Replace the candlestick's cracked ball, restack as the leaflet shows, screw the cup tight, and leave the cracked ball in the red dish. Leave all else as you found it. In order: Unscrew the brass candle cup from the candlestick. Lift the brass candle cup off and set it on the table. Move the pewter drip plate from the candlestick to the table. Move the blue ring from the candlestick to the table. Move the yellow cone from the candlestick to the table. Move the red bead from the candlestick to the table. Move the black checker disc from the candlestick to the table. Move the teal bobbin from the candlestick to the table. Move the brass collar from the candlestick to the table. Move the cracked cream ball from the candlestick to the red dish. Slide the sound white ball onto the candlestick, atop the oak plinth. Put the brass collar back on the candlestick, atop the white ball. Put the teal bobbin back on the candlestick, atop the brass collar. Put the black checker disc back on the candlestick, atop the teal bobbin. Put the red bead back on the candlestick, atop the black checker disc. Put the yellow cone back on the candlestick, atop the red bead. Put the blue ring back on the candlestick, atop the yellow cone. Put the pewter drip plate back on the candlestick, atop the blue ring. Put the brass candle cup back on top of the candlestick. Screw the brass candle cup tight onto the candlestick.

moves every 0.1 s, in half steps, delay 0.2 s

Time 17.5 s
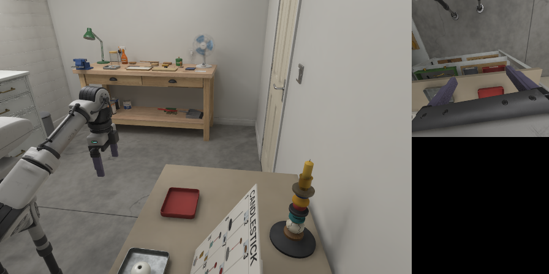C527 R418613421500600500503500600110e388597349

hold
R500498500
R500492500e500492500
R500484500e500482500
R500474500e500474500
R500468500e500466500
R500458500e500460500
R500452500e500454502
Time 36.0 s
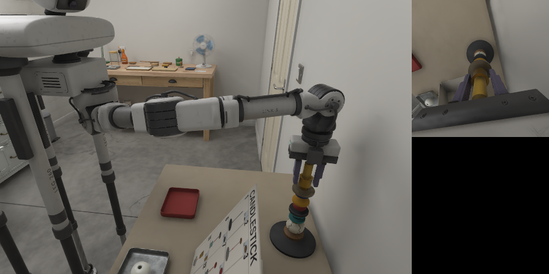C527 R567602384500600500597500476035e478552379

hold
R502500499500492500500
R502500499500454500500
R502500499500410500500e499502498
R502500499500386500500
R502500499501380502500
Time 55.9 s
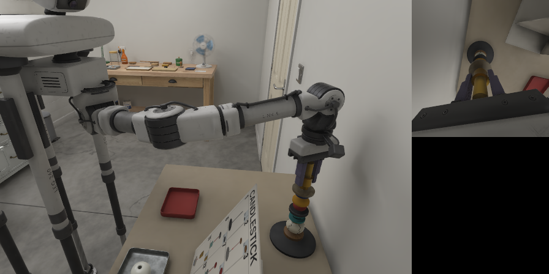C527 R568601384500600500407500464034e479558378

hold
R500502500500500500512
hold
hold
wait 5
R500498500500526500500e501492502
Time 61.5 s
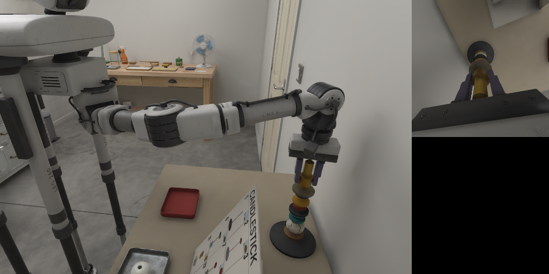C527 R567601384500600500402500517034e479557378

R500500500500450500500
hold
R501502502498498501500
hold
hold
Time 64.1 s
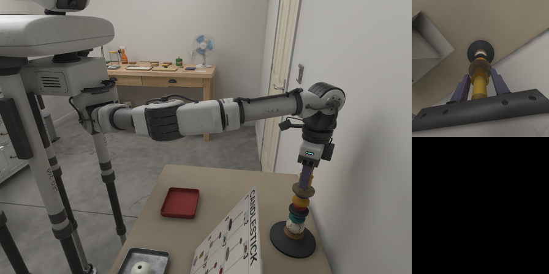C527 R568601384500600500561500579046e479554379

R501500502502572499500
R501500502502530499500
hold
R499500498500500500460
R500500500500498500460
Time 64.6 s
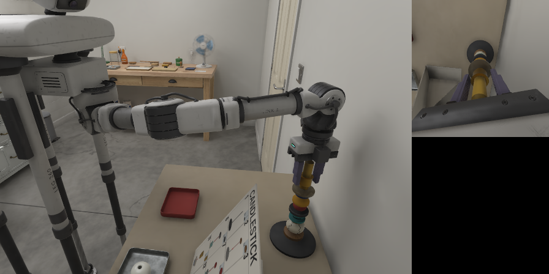C527 R568601384500600500599500517046e478553379

R500500500500498500460e498492501
R500500500500500500462
hold
hold
R502500499500492500500
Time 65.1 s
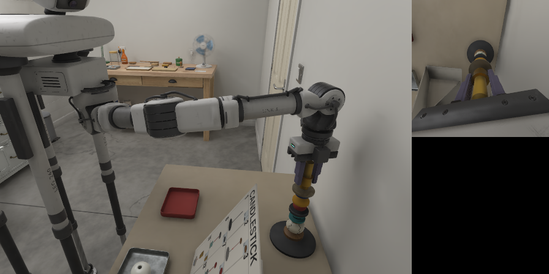C527 R567601384500600500599500517034e478552379

R502500499500454500500
R500500500500410500500
R500500500500386500500e499502498
R500500500498380501500
R500500500498382501500
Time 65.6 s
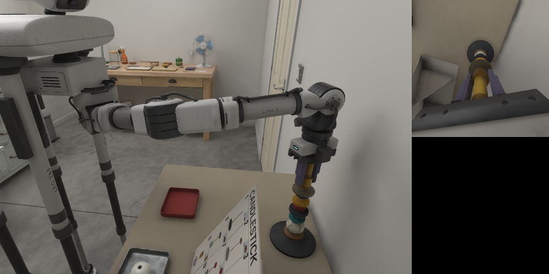C527 R567601384500600500589500545034e478553379

R500500500499380503500
R500500500499380503500e504504503
R500500500499380503500
R500500500500382500500
R500500500500382500500e499502498
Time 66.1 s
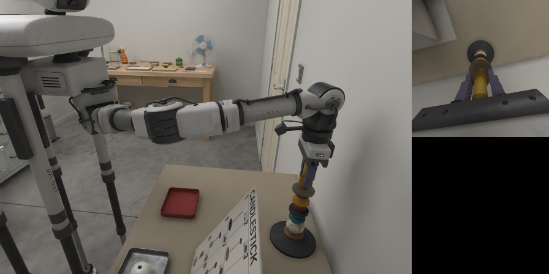C527 R567601384500600500505500600034e478555379

R500500500500382500500
R500500500499380503500
R500500500499380503500e504506503
R500500500501380502500
R500500500501382502500e500500500
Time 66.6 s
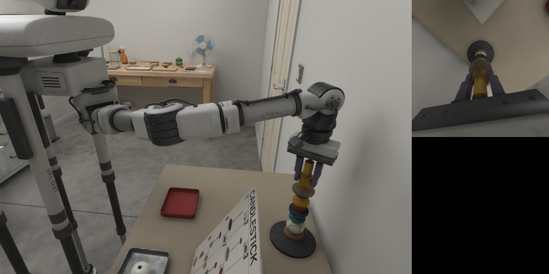C527 R567601384500600500417500555034e479556378

R500500500501390502500
R500500500501428502500
R500500500500470500500
R500500500500494500500
hold
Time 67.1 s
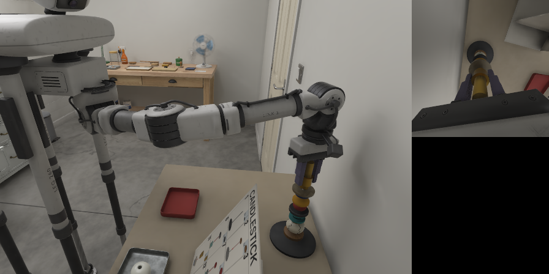C527 R568600384500600500406500467034e479557378

hold
R500496500
R500494500
hold
R500496500
hold
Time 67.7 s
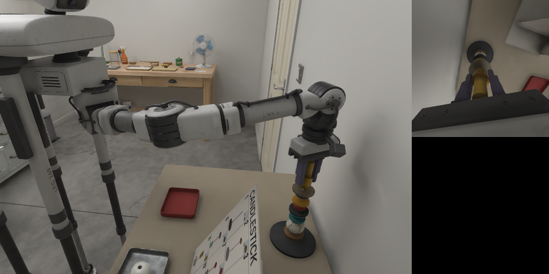C527 R568600384500600500407500464034e479557378

hold
hold
R499476503
R500460509
R504472541e506480515
R506504576500502500500
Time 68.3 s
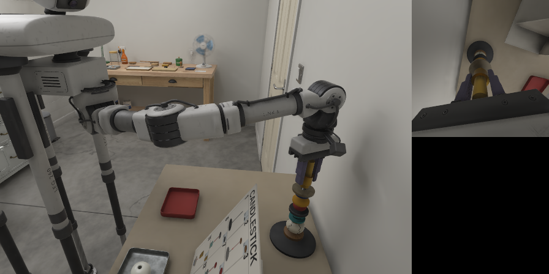C527 R568599384500600500407500464034e479556379

R510532596
R508548597500502500500
R507556596e518524518
R507558591e520520521
R509558590500502500500
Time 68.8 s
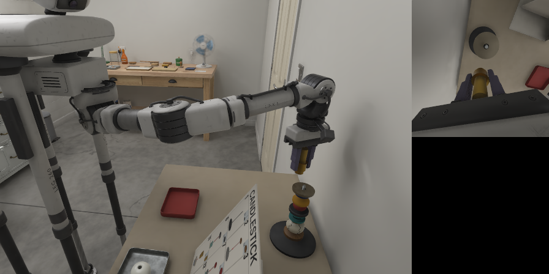C527 R569599399500600500406500465034e482557383

R507560591
R507562591
R506562589500502500500e526530536
R506562589e526528541
R506560589e526524545
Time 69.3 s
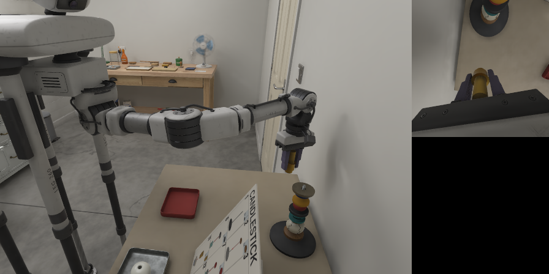C527 R571616425500600500406500466034e488564390

R506560589502502499500
R508560588
R508566584
R506570576499502498500
R503574553e513536538
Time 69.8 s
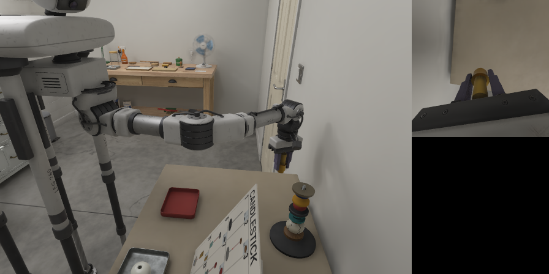C527 R572631448499600500405500468034e495571401

R501574527e508532523
R501558506
R500542500500500500517
hold
R500506500
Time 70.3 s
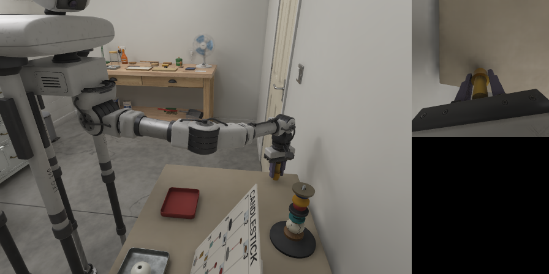C527 R573650459500600500405500469034e498580410

R500504500
hold
hold
hold
hold
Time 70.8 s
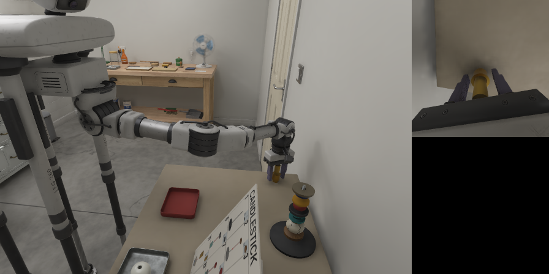C527 R573652459500600500405500469051e498582411

hold
R500476500
R500450500
R499418503e498456492
R497402499500498500528e498444492
R498396479494492497500
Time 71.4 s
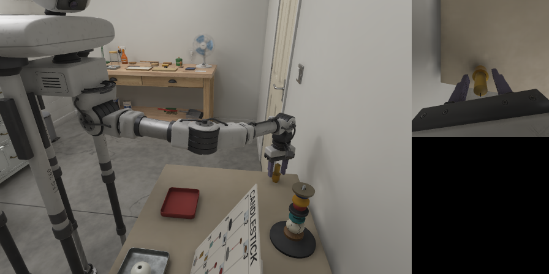C527 R573645459500600500405500469051e498580410

R496404454486486494500
R495420435478480493500
R494430424475478491500
R496438419474476489500e475448457
R496438416473474487500e469444453
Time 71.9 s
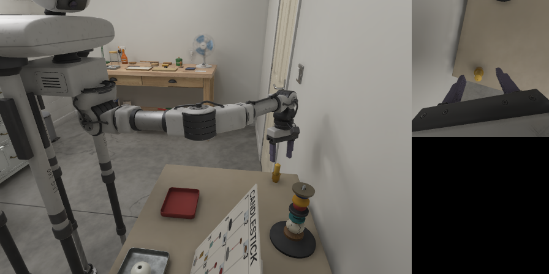C527 R572622449505599489409500459075e496566405

R496438416474474484500e461444448
R496438419476474484500
R494440420476476484500
R494446420476476484500
R490456421476476481500e442462442
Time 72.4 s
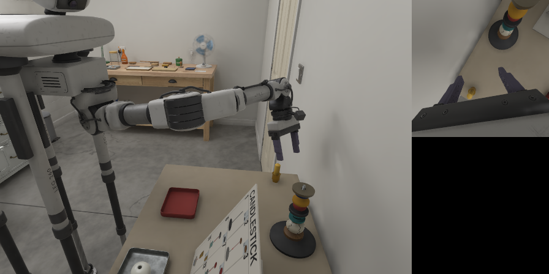C527 R571606429523593471420500439079e488553392

R487466423478474480500
R483476425480474479500e434494431
R481484426482476478500e432514427
R478494428482476475500
R474502430482476475500
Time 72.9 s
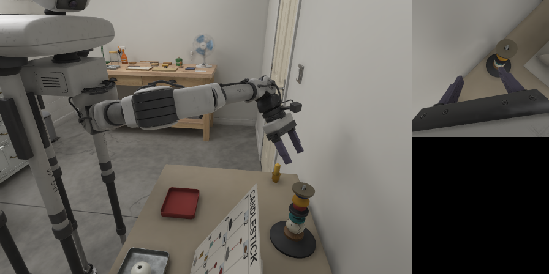C527 R568597409546580462436500423079e473545377

R471512432482474475500
R469518437485476476500
R472520447488480481500
R478516462493486486500
R489508479495492491500
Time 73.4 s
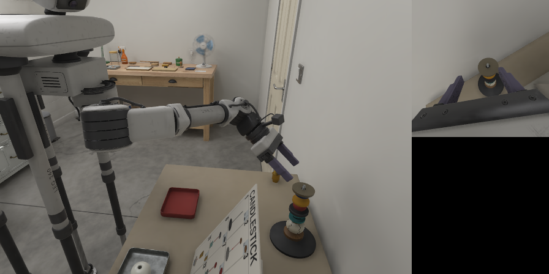C527 R561599392569562464454500411079e452549360

R495504491
hold
R500500500500500500500
hold
R512506496
R529518487
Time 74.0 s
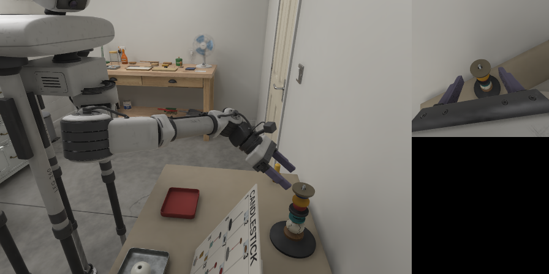C527 R559601388574557466458500409079e444552355

R544526481501498502500
R549528477
R536522483
R518512491
hold
